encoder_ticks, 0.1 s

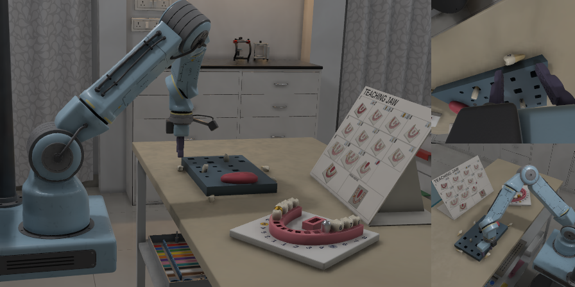R joints -4 45 56 110 -64 61 -104, 414 320 60, 0 0 -100, 15 99 0, 51. Torso joints 523. Base. Camera 41 -1372 494, 26 94 -23, 96 -26 3
2006,2555,2688,3298,1321,2747,863,51,523,0,0,2048

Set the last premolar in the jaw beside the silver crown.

2006,2556,2688,3299,1319,2746,859,51,523,0,0,2048
